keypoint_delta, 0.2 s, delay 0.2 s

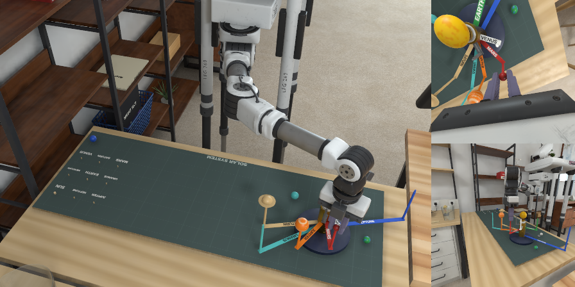R 312 912 708, 0 100 0, 82 0 -57, 17. Base. Camera 1086, 0 66 75, 100 0 0

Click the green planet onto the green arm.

R500498500489500507509500493 B500500500
